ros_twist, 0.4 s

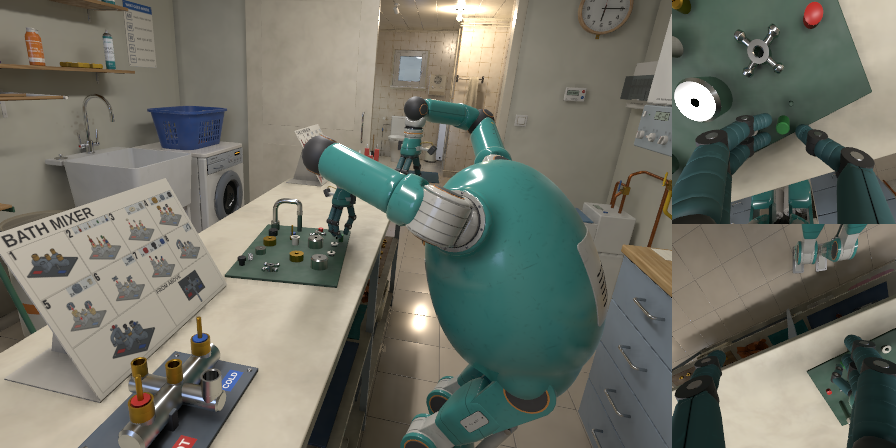R 345 -239 201, 0 -1 -100, 4 100 -1, 126, tips 0 -75 146, 12 74 147, -12 74 147. L 489 -76 43, 1 4 -100, -15 -99 -4, 26, tips 0 22 145, 12 -21 147, -12 -22 146. Base. Camera -169 1000 501, 51 -80 -33, -84 -55 5

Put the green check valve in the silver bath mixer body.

right_twist: {linear: {x: 0.000, y: 0.000, z: 0.000}, angular: {x: 0.00, y: 0.00, z: 0.00}}
right_gripper: {position: 0.126}
right_thumb: {thumb_x: 0.000, thumb_y: 0.000, thumb_z: 0.000}
right_index: {index_x: 0.000, index_y: 0.000, index_z: 0.000}
right_middle: {middle_x: 0.000, middle_y: 0.000, middle_z: 0.000}
left_twist: {linear: {x: -0.001, y: -0.002, z: -0.015}, angular: {x: 0.00, y: 0.00, z: 0.00}}
left_gripper: {position: 0.012}
left_thumb: {thumb_x: 0.000, thumb_y: -0.015, thumb_z: 0.000}
left_index: {index_x: 0.000, index_y: 0.015, index_z: 0.000}
left_middle: {middle_x: 0.000, middle_y: 0.011, middle_z: 0.000}
cmd_vel: {linear: {x: 0.000, y: 0.000}, angular: {z: 0.000}}
